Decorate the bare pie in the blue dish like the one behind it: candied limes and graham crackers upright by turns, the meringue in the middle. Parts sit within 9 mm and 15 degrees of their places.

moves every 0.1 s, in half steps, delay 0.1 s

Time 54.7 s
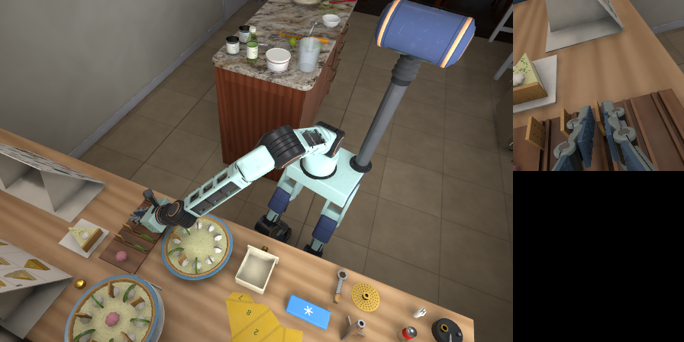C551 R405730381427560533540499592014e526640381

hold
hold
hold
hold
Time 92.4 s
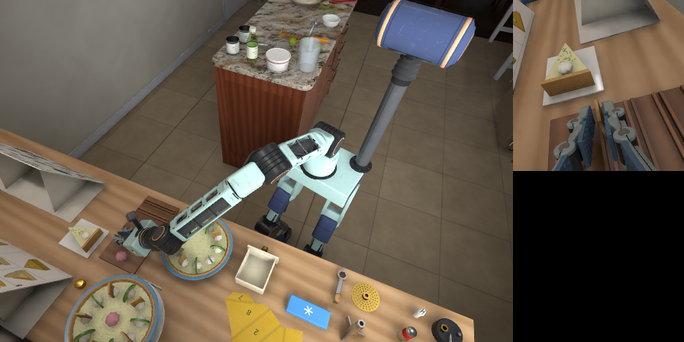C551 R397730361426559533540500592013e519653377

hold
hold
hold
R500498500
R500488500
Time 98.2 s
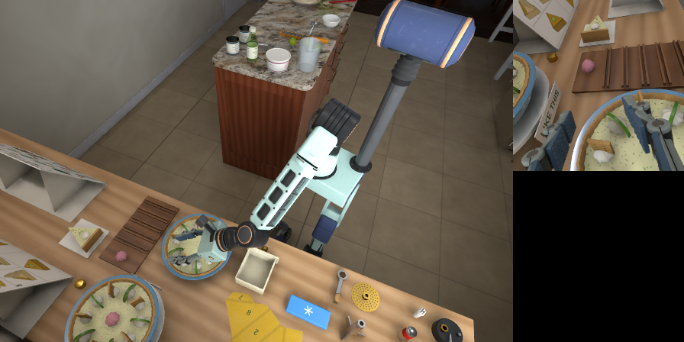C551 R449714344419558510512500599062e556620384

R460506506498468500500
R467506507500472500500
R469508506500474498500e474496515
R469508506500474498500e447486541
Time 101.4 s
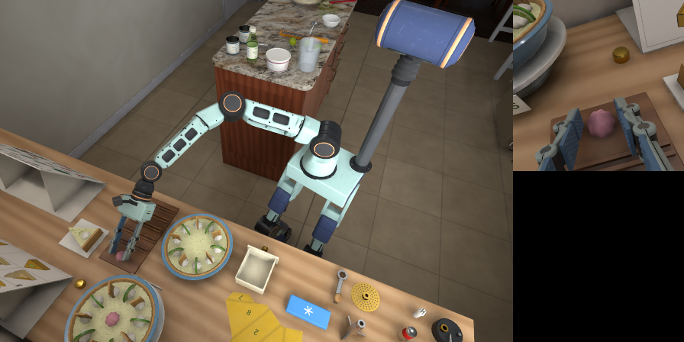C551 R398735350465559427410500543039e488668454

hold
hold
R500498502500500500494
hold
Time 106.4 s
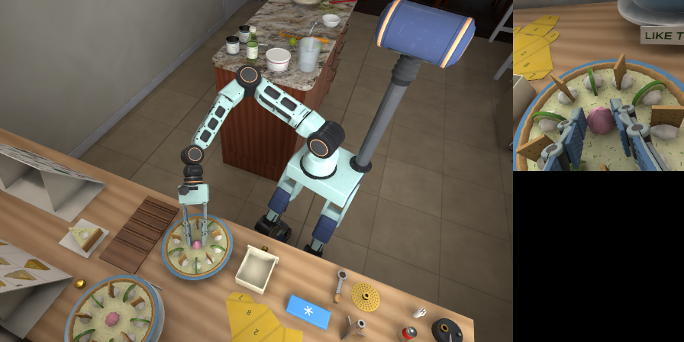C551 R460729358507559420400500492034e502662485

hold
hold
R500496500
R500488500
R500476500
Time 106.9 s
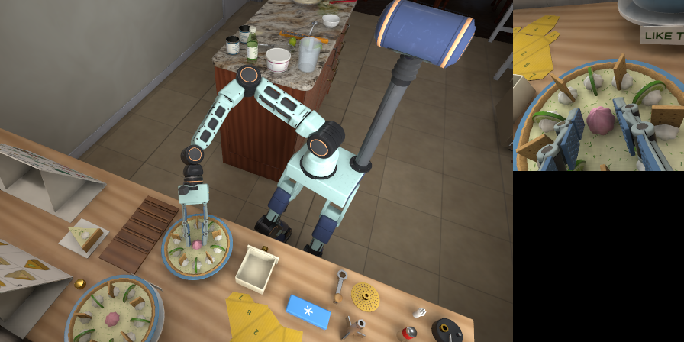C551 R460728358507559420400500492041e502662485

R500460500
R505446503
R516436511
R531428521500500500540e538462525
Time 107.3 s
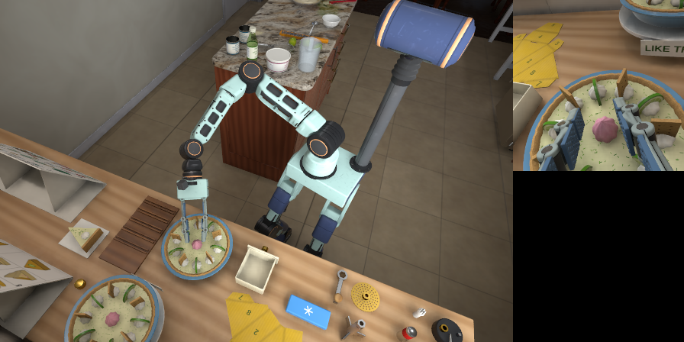C551 R461720358506559420400500492041e504656485

R547426532500500500540
R554434538500500500540
R554444538500498500540
R549452533498498498540
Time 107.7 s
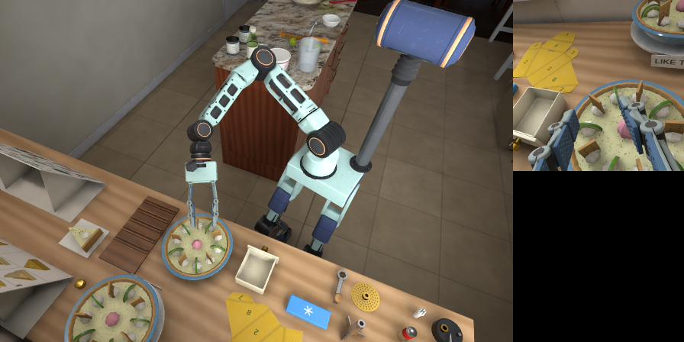C551 R470705364506560420400499492059e515646491

R542464528498498498540
R533476522500498498540e533496524
R523486514500498500537e520502517
R512494508
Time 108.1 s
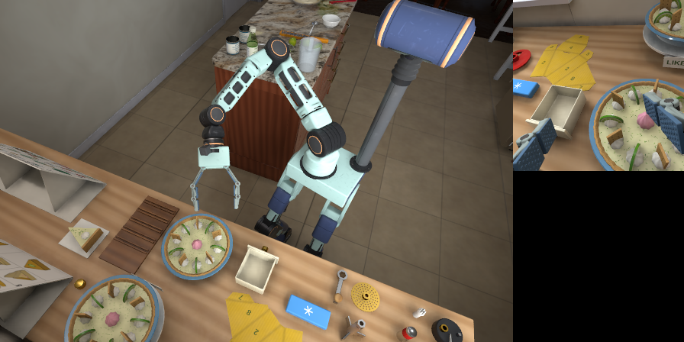C551 R479696371506559420400500492115e526642498

R505498505
R502500502500500498500
hold
hold
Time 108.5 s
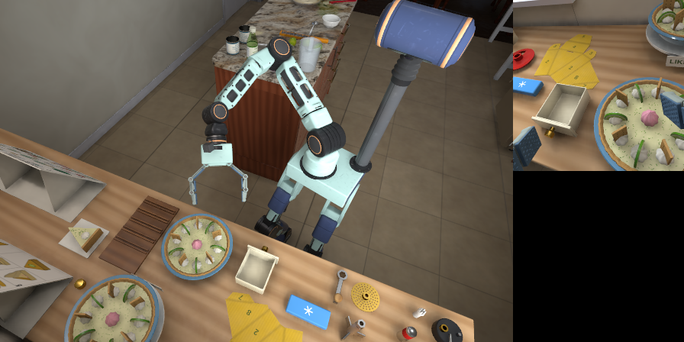C551 R481695372506559420400499492138e527642499

hold
hold
hold
hold
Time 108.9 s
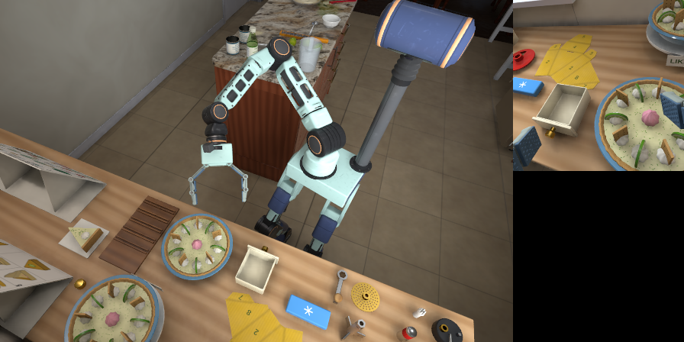C551 R481695372507559420400500492138e527642499

hold
hold
hold
hold
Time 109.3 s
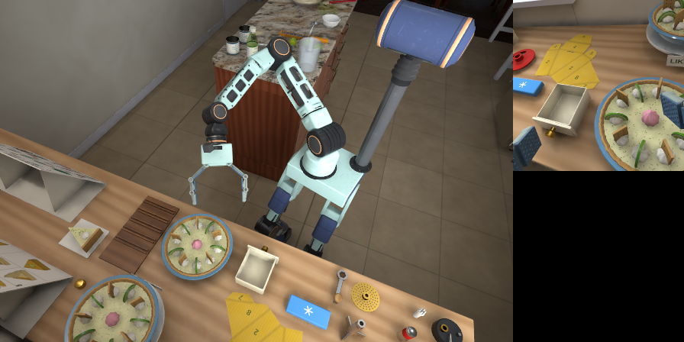C551 R481695372507559420400500492138e527642499

done
